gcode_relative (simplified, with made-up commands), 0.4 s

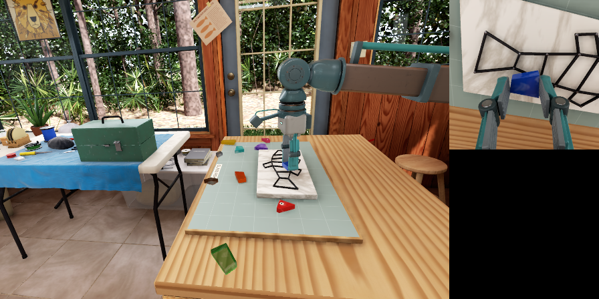R 764 -125 74, 0 0 -100, 7 -100 0, 35. Base. Camera 944 466 346, -1 -93 -36, -100 3 -6

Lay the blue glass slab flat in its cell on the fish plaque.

G91 G1 X4.9 Y-2.8 Z-4.7 A0.0 B0.1 C-4.6 S28.6
